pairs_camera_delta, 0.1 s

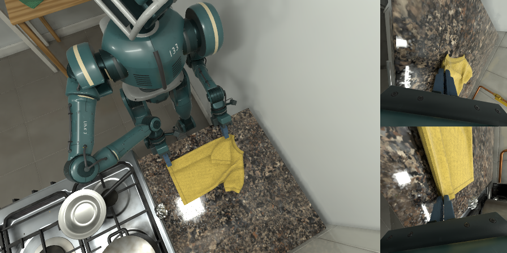R -96 163 962, 29 83 48, 32 38 -86, 4. L 166 40 1008, 29 83 48, 34 38 -86, 3. Base. Camera 1124, 2 -35 -94

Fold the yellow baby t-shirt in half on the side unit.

R: position x=+0 y=+0 z=+0 rotation rx=+0.5 ry=-0.2 rz=+0.1 grip=+11 | L: position x=+0 y=+0 z=+0 grip=+12 | base forward=+0 left=+0 turn_left=+0.0
